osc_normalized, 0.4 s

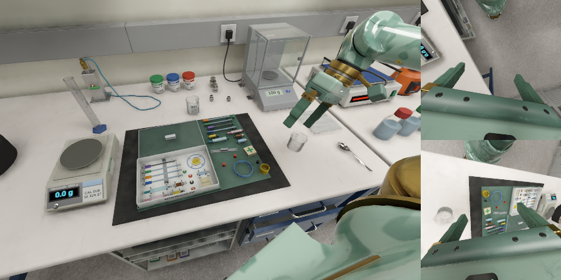R 314 -428 203, 7 45 -89, 1 89 45, 110. L 341 382 238, 0 -1 -100, -57 82 0, 110. Base. Camera 149 -43 507, 58 -37 -73, -54 -84 0

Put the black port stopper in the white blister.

[0.193, 0.426, -0.117, 0.017, -0.025, 0.295, -1.00, 0.000, 0.000, 0.000, 0.000, 0.000, 0.000, -1.00, 0.000, 0.000, 0.000]
